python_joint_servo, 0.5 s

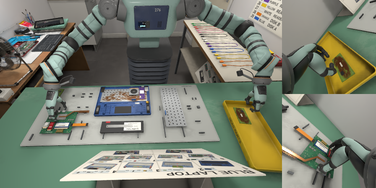R joints 25 56 -8 88 65 -74 42, 554 -451 59, 3 -1 -100, 99 -14 3, 47, tips 15 3 102, 14 81 104, 4 44 90. L joints 31 72 -27 87 82 -55 26, 551 445 69, 3 0 -100, -99 10 -3, 12, tips 14 -22 90, 15 -57 92, 6 -36 62. Torso joints 241. Base. Camera 928 -59 581, -68 -1 -73, 1 100 -1
right.servo_j([0.441, 0.983, -0.143, 1.543, 1.135, -1.286, 0.725])
right.gripper.move(0.047)
right.move_thumb(0.015, 0.003, 0.102)
right.move_index(0.014, 0.081, 0.104)
right.move_middle(0.004, 0.044, 0.090)
left.servo_j([0.533, 1.255, -0.465, 1.523, 1.427, -0.961, 0.461])
left.gripper.move(0.012)
left.move_thumb(0.014, -0.022, 0.090)
left.move_index(0.015, -0.057, 0.092)
left.move_middle(0.006, -0.036, 0.062)
torso.move(0.241)
base.move(0.000, 0.000, 0.000)

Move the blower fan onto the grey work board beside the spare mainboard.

right.gripper.move(0.081)
right.move_thumb(0.013, -0.011, 0.103)
right.move_index(0.018, 0.090, 0.105)
right.move_middle(0.003, 0.089, 0.105)
left.gripper.move(0.013)
left.move_thumb(0.014, -0.022, 0.091)
left.move_index(0.015, -0.058, 0.092)
